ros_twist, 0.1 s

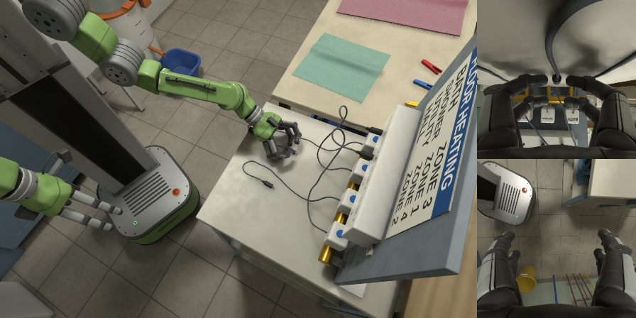R 420 -9 207, 6 17 -98, 90 41 13, 126, tips 18 -74 147, 18 74 147, -18 74 147, -18 -74 147. L 556 515 19, 76 28 -58, -34 94 0, 24, tips 18 20 130, 18 -20 131, -18 -19 131, -18 20 131. Camera 806 189 748, -41 22 -89, 63 77 -10

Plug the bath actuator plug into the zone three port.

right_twist: {linear: {x: 0.000, y: 0.000, z: 0.000}, angular: {x: 0.00, y: 0.00, z: 0.00}}
right_gripper: {position: 0.126}
right_thumb: {thumb_x: 0.000, thumb_y: 0.000, thumb_z: 0.000}
right_index: {index_x: 0.000, index_y: 0.000, index_z: 0.000}
right_middle: {middle_x: 0.000, middle_y: 0.000, middle_z: 0.000}
right_ring: {ring_x: 0.000, ring_y: 0.000, ring_z: 0.000}
left_twist: {linear: {x: 0.000, y: 0.000, z: 0.000}, angular: {x: 0.00, y: 0.00, z: 0.00}}
left_gripper: {position: 0.024}
left_thumb: {thumb_x: 0.000, thumb_y: 0.000, thumb_z: 0.000}
left_index: {index_x: 0.000, index_y: 0.000, index_z: 0.000}
left_middle: {middle_x: 0.000, middle_y: 0.000, middle_z: 0.000}
left_ring: {ring_x: 0.000, ring_y: 0.000, ring_z: 0.000}
